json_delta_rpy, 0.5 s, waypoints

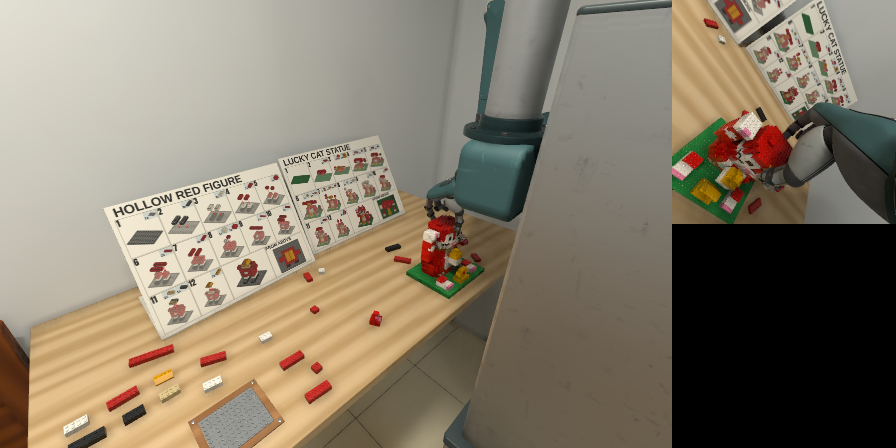R 245 385 154, 29 -3 -96, 6 100 -2, 36, tips 16 12 125, 15 82 125, 6 45 63. Base. Camera -429 40 533, 59 66 -47, 74 -68 -3

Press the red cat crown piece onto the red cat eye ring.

{"arm": {"position": {"x": -0.2, "y": -0.4, "z": -5.9}, "grip": 0.22, "thumb": {"thumb_x": 1.3, "thumb_y": 18.6, "thumb_z": -2.2}, "index": {"index_x": 1.8, "index_y": -17.8, "index_z": -2.3}, "middle": {"middle_x": 0.0, "middle_y": 0.0, "middle_z": -0.1}}}
